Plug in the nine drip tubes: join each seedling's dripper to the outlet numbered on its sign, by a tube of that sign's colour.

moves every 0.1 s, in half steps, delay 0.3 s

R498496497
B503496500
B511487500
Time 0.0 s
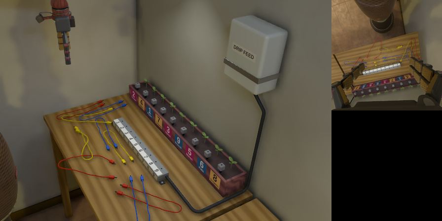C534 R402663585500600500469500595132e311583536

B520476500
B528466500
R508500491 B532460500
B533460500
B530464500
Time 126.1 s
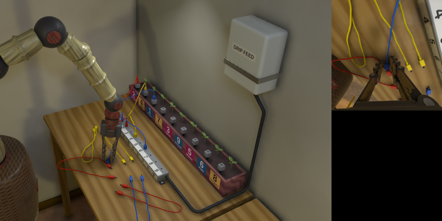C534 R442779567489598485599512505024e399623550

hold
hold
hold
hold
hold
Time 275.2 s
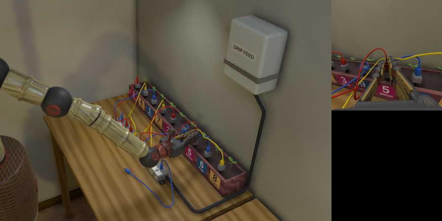C534 R538746569569512571572499430011e407674516

R498524501
R498530501
R498536501
R498538501
R498536501
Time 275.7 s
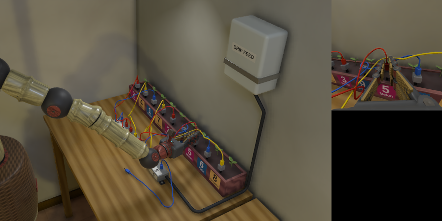C534 R538746569569511572572499431011e408675516

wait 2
R498536501
R498538501
R498540501
hold
R498542501
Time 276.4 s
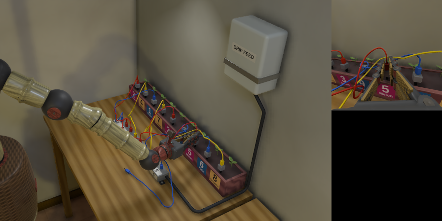C534 R538747569569510572572498431011e409677516

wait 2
R497526500
R497512500
R497504500
R497500500
hold
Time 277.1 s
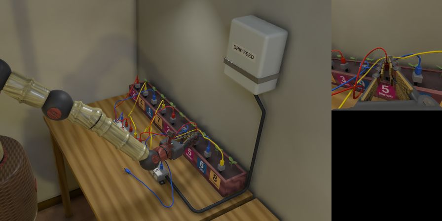C534 R538747569569510572572498431011e409677516

R496498498
hold
hold
R496496498
R496494498
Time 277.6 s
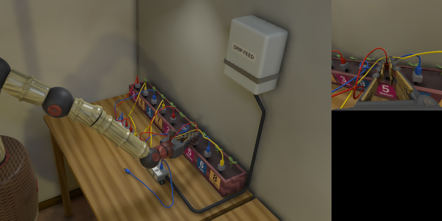C534 R539747569569512571572499431011e408674516

hold
hold
hold
R496496498500500500512
hold
hold
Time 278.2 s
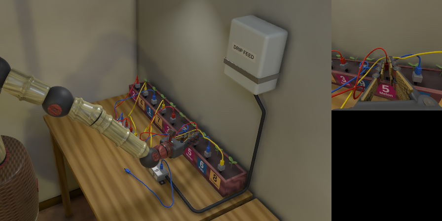C534 R539747569569513571572499430011e407673516

hold
hold
hold
hold
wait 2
R491496495
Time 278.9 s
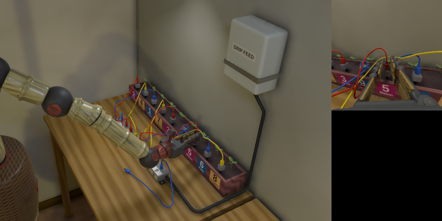C534 R538747568569513571572499430024e407673516

R483494485
R463486463
R444472445498498497500
R441450442482488486500
R450430450465478474527e468454469
R463428466454468465500
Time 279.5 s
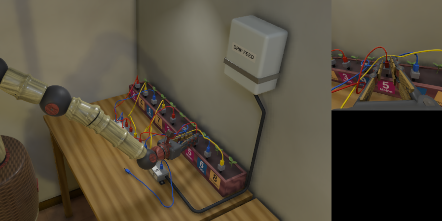C534 R535746565569513571572499430024e405671514

R468442479449464458500
R470456488448460457500
R467466490449458454500
R460472491451456454500
R457478491453456453500
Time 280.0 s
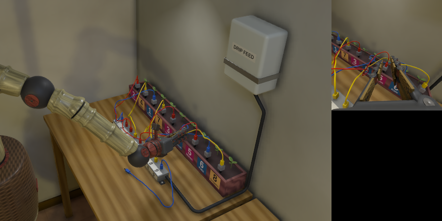C534 R522732553559521578578461452027e395658507

R457482493454454452500
R458488495457452452500e504486499
R458492495459450454500
R457494493460450452500
R455498495463448453500
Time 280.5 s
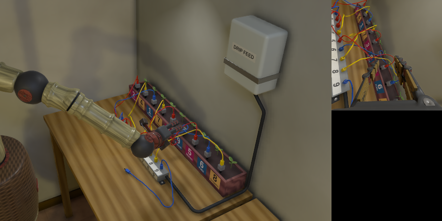C534 R512726551539538584560420508051e392652504

R455498495464446454500
R456500496465444456500
R459504497465442456500
R459508497468442456500
R459510497469440458500
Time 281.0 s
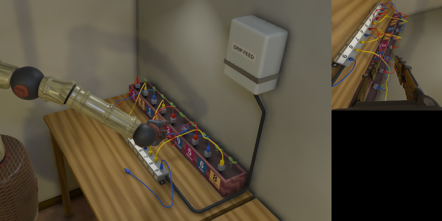C534 R501726549521555581508417555051e390649505

R459512497472438461500
R460514498473436463500
R462518497473436463500
R465520497474436464500
R465520497477434467500
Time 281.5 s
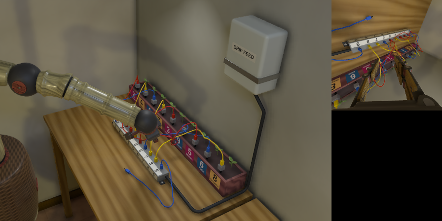C534 R491729548505572569445444563051e387647508

R465524497477432470500
R469526499477432470500
R469528499478430472500
R469530499479430476500
R470532498478430479500
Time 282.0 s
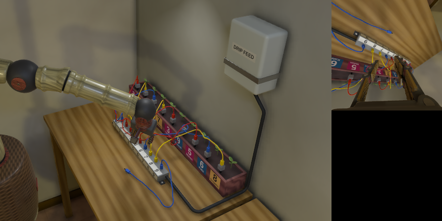C534 R482735547494587549405480523051e384647513

R470542498478428482500
R470550498479430483500
R468562495482440486500
R468570495485452491500
R475560494492472496500
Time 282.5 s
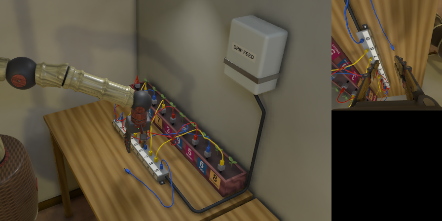C534 R474745547490596524408501460051e381648518

R486540496498490497500
R493516495
R495502497500500500500
hold
hold
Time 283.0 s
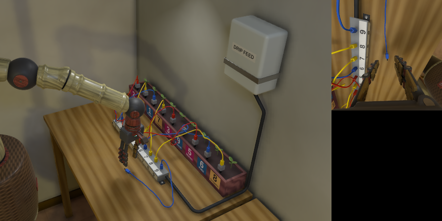C534 R468762546491599510429500430051e380650522

hold
hold
R499496498
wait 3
R500508497500500500475
R502522496
R502542493500498500500
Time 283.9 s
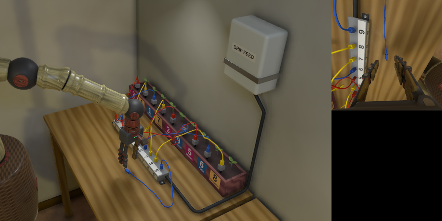C534 R468762546491599510429500430051e380650522

R502556493
R499560496
R499550498
R497532500
R497516500
